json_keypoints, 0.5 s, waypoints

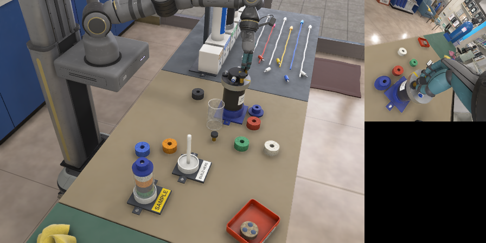R 628 37 201, 0 0 -100, 15 -99 0, 17, tips 13 24 104, 18 54 106, 3 53 104. Base. Camera 783 -994 830, -27 70 -66, 93 37 1
{"arm": {"points": [627.5, 37.7, 320.9, 624.9, 55.4, 200.8, 630.3, 18.8, 201.0], "thumb": [13.1, 23.8, 104.3], "index": [18.5, 53.6, 105.6], "middle": [3.0, 53.2, 104.4]}, "base": [0.0, 0.0, 0.000]}

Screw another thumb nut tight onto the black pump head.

{"arm": {"points": [627.8, 38.2, 321.2, 618.9, 58.2, 201.2, 636.0, 17.7, 201.3], "thumb": [13.2, 19.5, 104.4], "index": [18.9, 56.7, 105.6], "middle": [3.0, 57.4, 104.7]}, "base": [0.0, 0.1, 0.000]}
